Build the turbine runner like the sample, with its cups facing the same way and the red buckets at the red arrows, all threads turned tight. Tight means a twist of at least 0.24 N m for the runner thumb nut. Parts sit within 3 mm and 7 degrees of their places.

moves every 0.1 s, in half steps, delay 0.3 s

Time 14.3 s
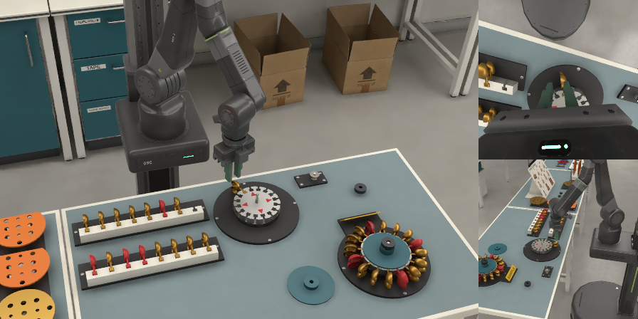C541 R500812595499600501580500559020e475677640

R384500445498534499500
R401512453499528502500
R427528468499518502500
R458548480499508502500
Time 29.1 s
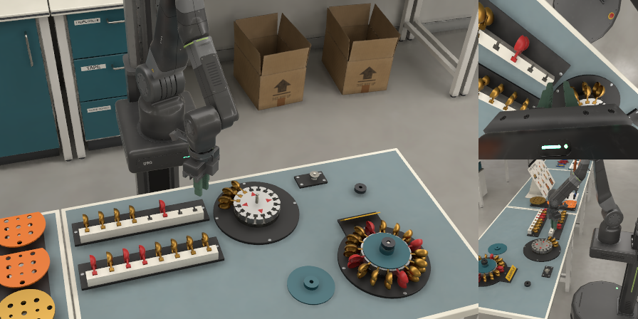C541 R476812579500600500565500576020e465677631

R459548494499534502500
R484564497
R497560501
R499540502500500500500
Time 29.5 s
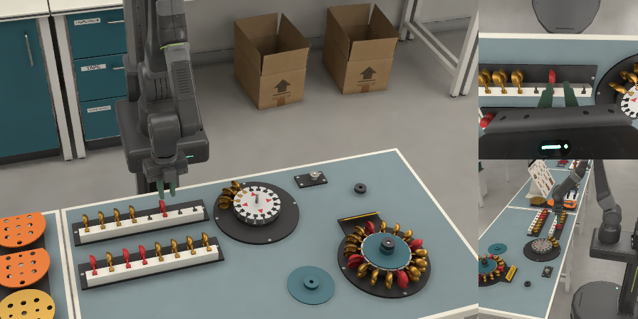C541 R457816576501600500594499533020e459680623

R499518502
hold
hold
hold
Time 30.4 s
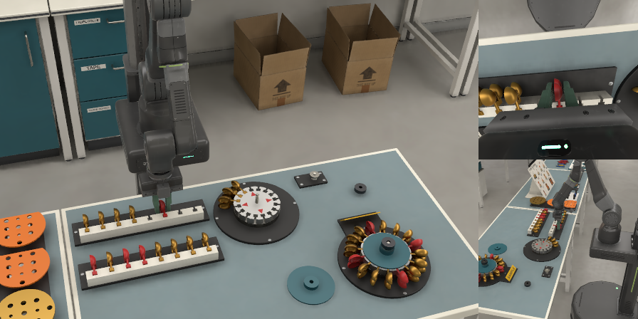C541 R456827576500600500596500530019e462685614

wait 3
R499486502
R499470502
R499442502
R502424501500498500500
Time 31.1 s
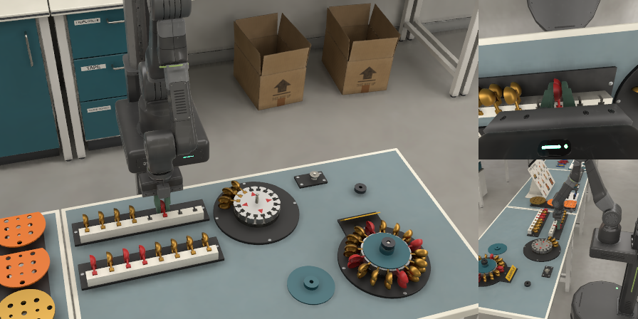C541 R456826576500600501596500530014e461684615

R508424502500490500500
R519442502500476500500
R547468500500446500500
R576488498500418500500
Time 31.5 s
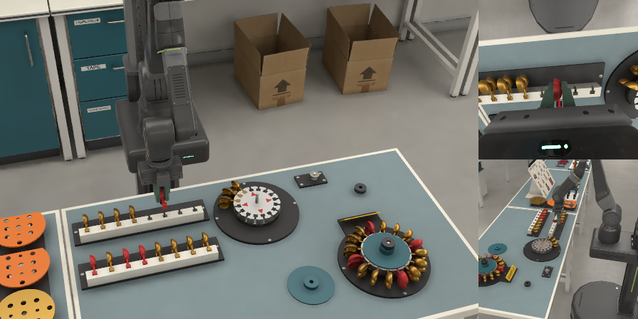C541 R456812576500600500595500532014e458678628

R598498498502402501500
R607500498502398501500
R610500497500398500500
R606502497500398500500
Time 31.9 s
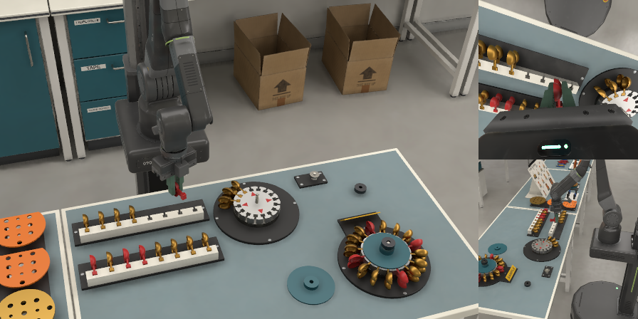C541 R471808575499600501564500576014e463677632

R592512497500404500500
R574528498500418500500
R545544499501446498500
R520552500499474497500
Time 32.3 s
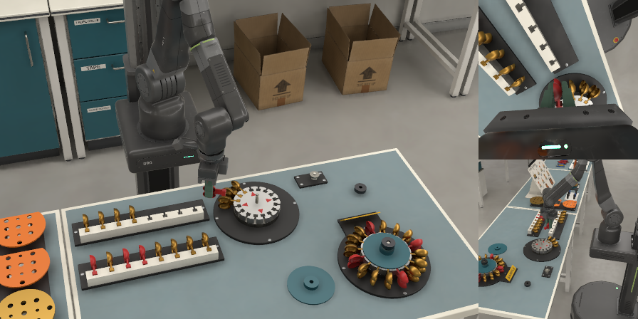C541 R493809574498600500496500600014e474680630

R504542502
R499524502
R497508501500500500500
R497502501
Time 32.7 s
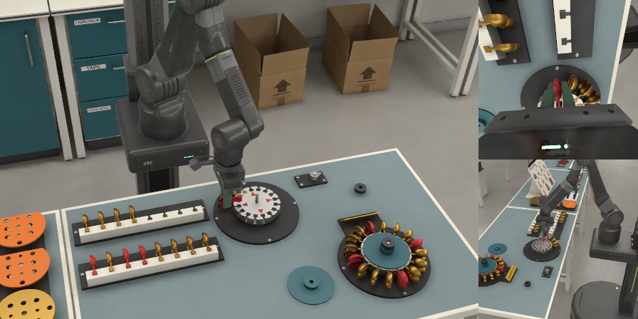C541 R499819574498600500470500595014e481685624

hold
hold
R499500502
R499504502
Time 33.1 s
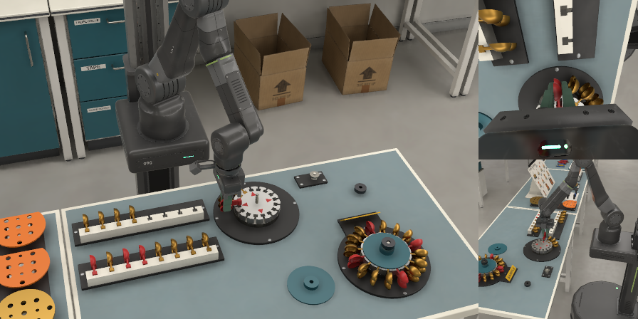C541 R499821574498600500470500595014e482685623

R497506501
R497508501
R499510502
R499512502
R499514502
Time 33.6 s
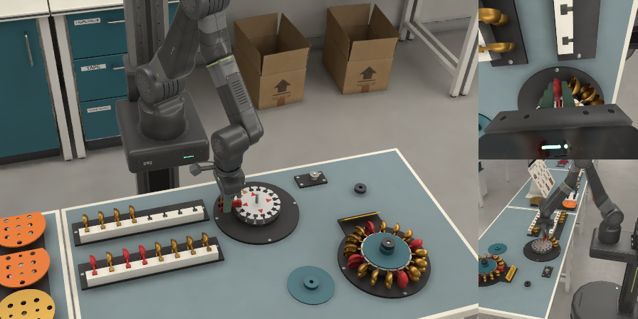C541 R499822574498600500470500595014e483686622

R499518502
R499514502
R499510502
hold
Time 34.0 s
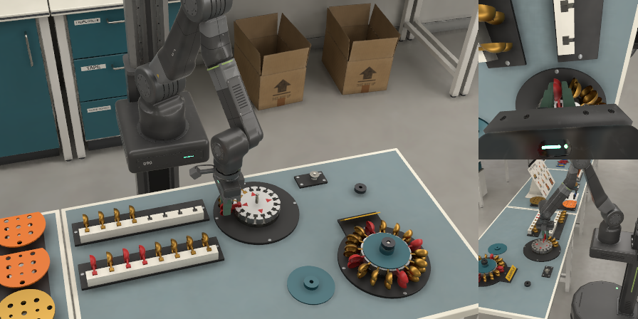C541 R499826574498600500470500595014e484688620

hold
hold
R499498502500498500510
R499498502500498500507
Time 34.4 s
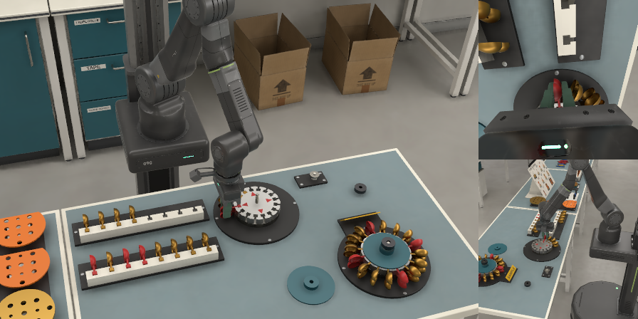C541 R499827574498600500470500595013e485689619

hold
hold
R499492502
R497480501
R495458502501502498500
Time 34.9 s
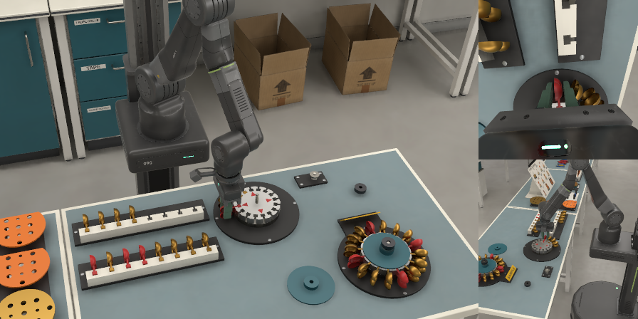C541 R499827574498600500469500595020e485689619

R493434501501504498500
R474432499500518500500
R444452498500538500500
R412476494500558500500
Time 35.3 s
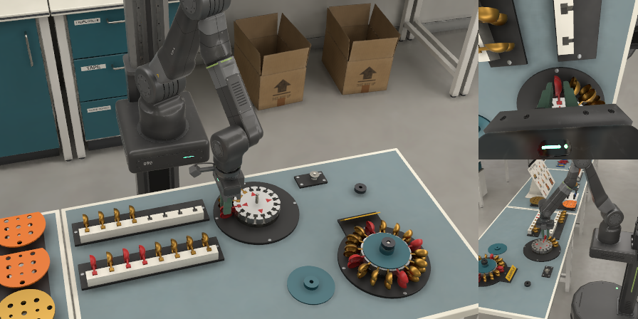C541 R499819574499600500471500596020e481684624

R391490492500576500500
R382498493500584500500
R379500494500586500500
R380500492498588499500
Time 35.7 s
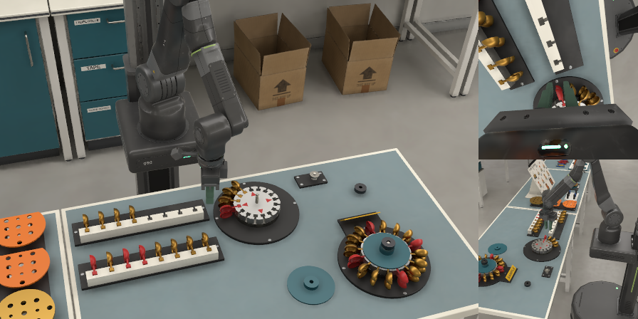C541 R482812573499600500510500599020e470680627

R380500492499588502500
R382500493499586502500
R386502493499582502500
R406514493500566500500
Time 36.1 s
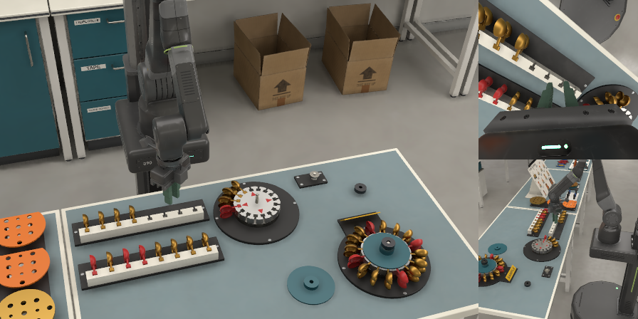C541 R457812571500600500568499573020e458679625

R438534495500542500500
R468552498499522502500
R488562501
R497554501499502502500
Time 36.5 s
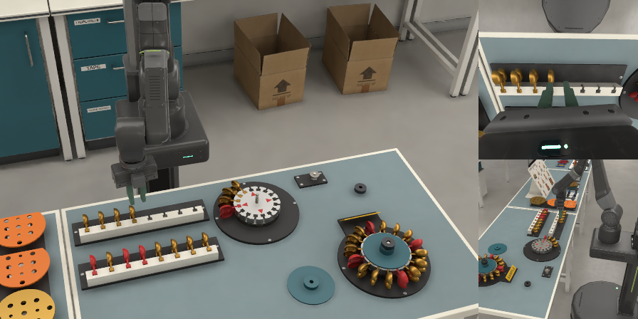C541 R437815570501600500594499533020e450680620

R500534500
R501516503
hold
hold
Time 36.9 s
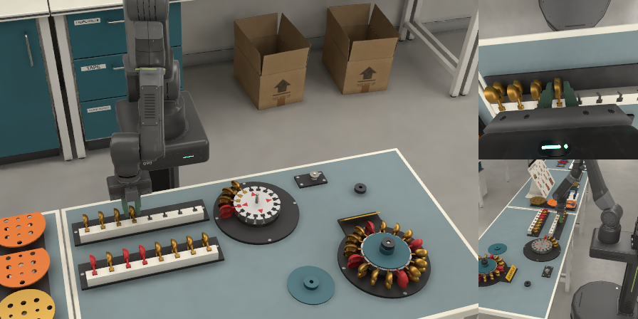C541 R435826569500600500596500529020e450686610

R500498500
hold
R500500500500500500479
hold
R501498503
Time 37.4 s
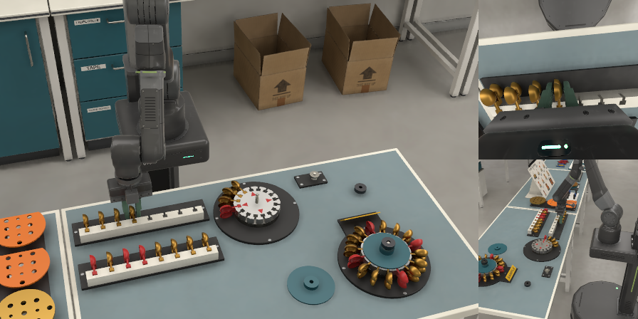C541 R435827569500600500596500530020e450686609

hold
hold
hold
hold
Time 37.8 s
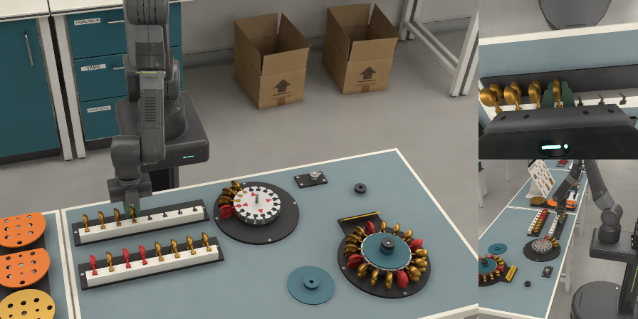C541 R436827569500600500596500530014e450686609

hold
R499486502
R499468502
R501438503
R504418502500498500500
R514424502500488500500
R533446500500472500500
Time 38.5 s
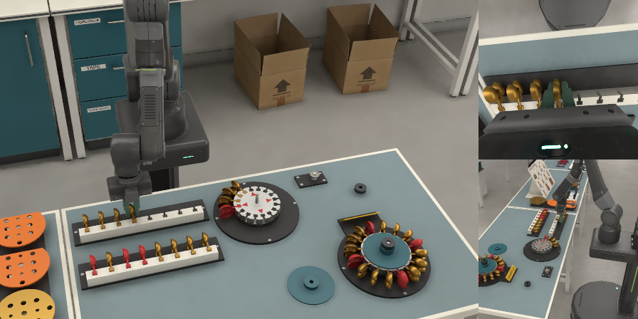C541 R435823569500600500596500530014e450683616

R568472497500442500500
R599490496500416500500
R617500496502404501500
R623500497500400500500
